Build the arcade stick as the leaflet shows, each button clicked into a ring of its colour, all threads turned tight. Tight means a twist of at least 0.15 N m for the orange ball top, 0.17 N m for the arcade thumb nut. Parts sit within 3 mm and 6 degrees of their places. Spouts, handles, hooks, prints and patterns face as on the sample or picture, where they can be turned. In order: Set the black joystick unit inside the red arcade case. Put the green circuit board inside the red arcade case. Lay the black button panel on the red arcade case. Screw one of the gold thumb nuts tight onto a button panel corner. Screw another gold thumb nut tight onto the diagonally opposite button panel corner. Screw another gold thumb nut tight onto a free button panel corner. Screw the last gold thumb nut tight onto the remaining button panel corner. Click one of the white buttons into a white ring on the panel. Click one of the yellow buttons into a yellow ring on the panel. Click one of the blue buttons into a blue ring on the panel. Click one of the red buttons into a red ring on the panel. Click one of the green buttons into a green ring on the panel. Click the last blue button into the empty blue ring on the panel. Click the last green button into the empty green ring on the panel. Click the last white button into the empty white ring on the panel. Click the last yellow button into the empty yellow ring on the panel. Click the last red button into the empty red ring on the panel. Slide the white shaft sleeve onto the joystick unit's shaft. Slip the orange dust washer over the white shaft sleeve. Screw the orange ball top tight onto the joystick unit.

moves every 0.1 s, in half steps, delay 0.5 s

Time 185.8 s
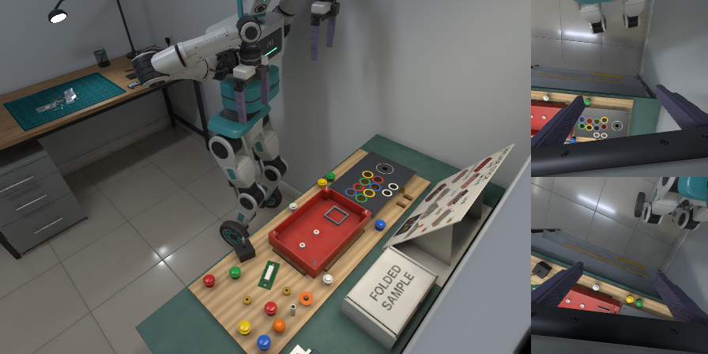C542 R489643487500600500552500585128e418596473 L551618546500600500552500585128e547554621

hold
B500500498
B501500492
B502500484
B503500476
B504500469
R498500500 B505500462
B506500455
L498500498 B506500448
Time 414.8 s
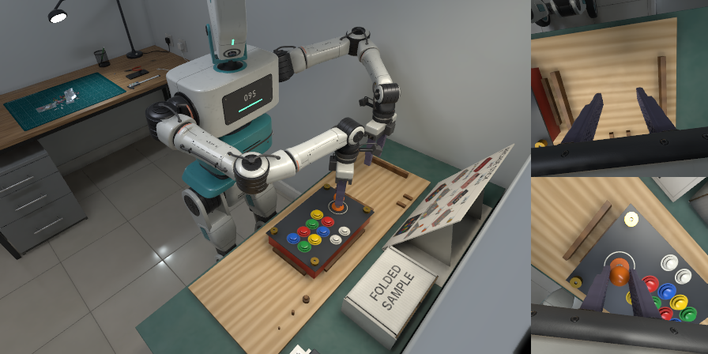C542 R556696435500600500463500407033e490635401 L596695484500600500571500571060e585612556

hold
hold
R500500500500516500500
R500500500500526500500
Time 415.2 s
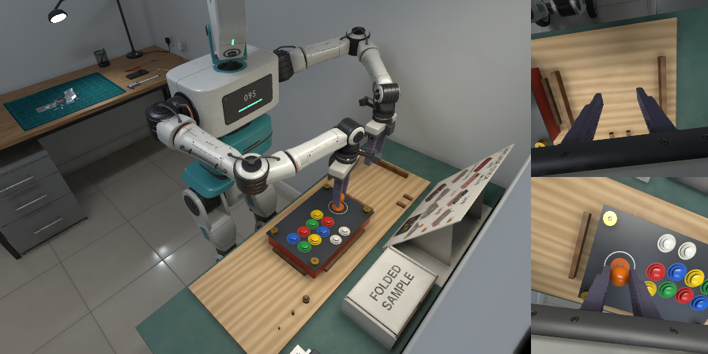C542 R556696435500600500436500423033e489635401 L596695484500600500571500571060e585612556

R500500500500520500500
hold
hold
R500498500500504500510
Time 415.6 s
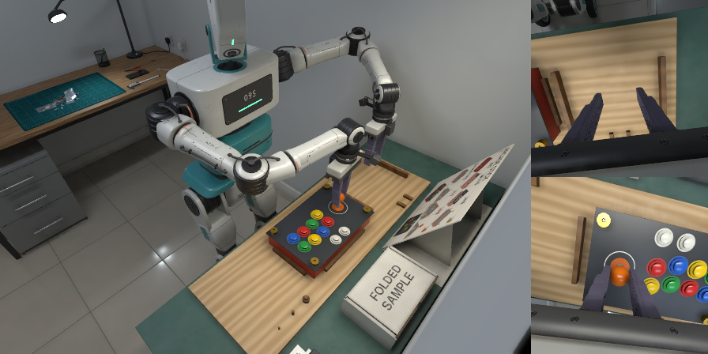C542 R556696435500600500431500428033e489636401 L596695484500600500571500571060e585612556

R500498500500504500509
hold
hold
hold
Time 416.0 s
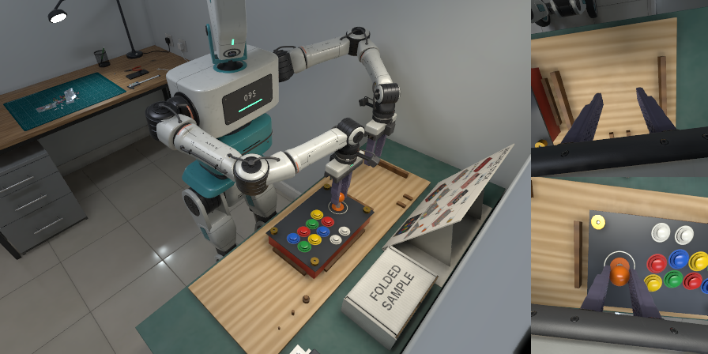C542 R556696435500600500426500433033e489636401 L596695484500600500571500571060e585612556

hold
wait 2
R500488500
R500474500
R500452500
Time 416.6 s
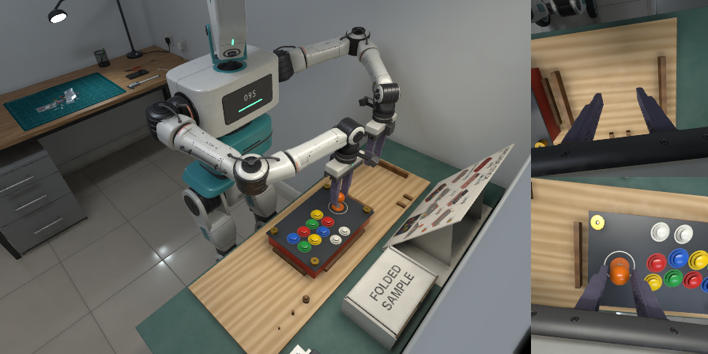C542 R556696435500600500425500434042e489636401 L596695484500600500571500571060e585612556

R496434498500500500518
R476432494
R450438486e472448458
R430452480e454444442
R420464477e446452444
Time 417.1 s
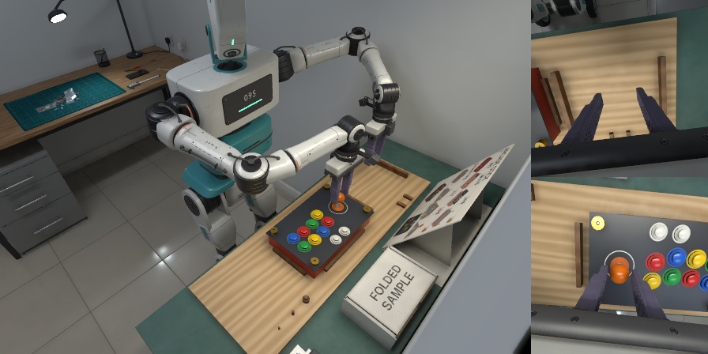C542 R556690435500600500425500434042e490633401 L596695484500600500571500571060e585612556

R424472479e444460450
R436478484
R454486488
R472492492
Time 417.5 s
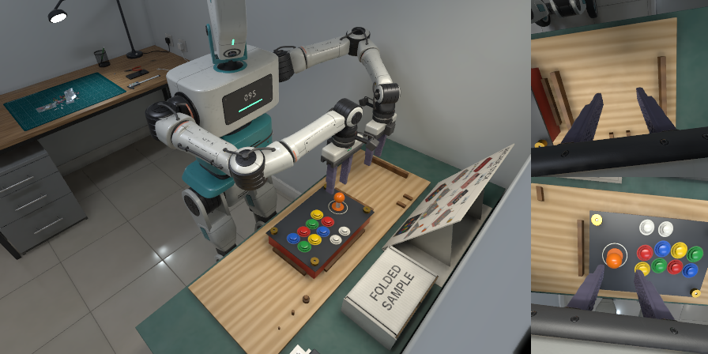C542 R547677432501600500425501434060e484623393 L596695484500600500571500571060e585612556

R488496496
R496498500
hold
hold
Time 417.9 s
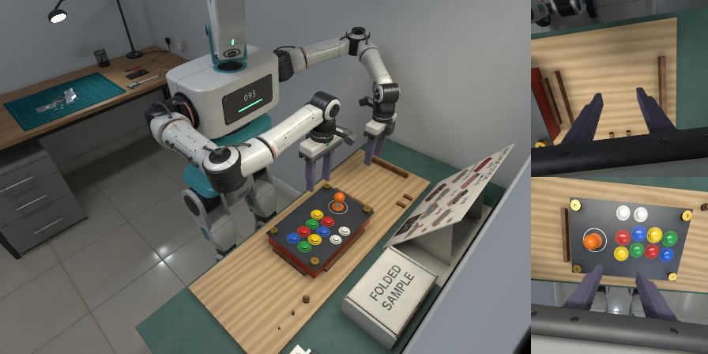C542 R533672428501600500425501434060e473617384 L596695484500600500571500571060e585612556

hold
hold
hold
hold
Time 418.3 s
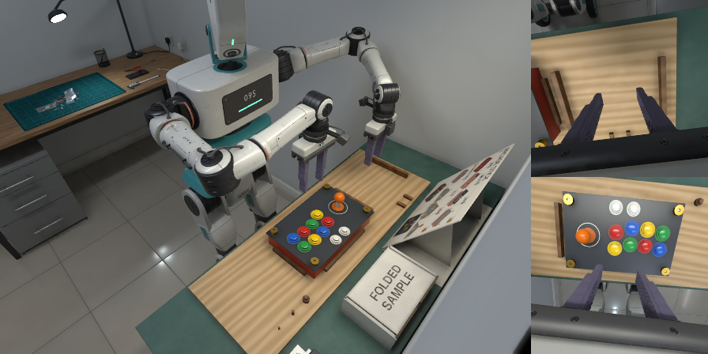C542 R531671428500600500425500434060e472617383 L596695484500600500571500571060e585612556

hold
hold
hold
hold
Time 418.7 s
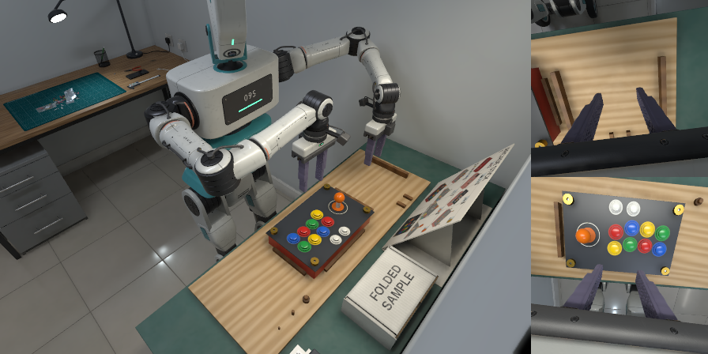C542 R531671428500600500425500434060e472617383 L596695484500600500571500571060e585612556

hold
hold
hold
hold
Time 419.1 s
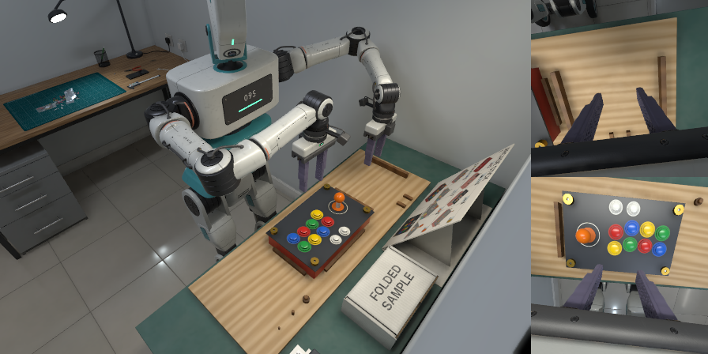C542 R531671428500600500425500434060e473617383 L596695484500600500571500571060e585612556

done
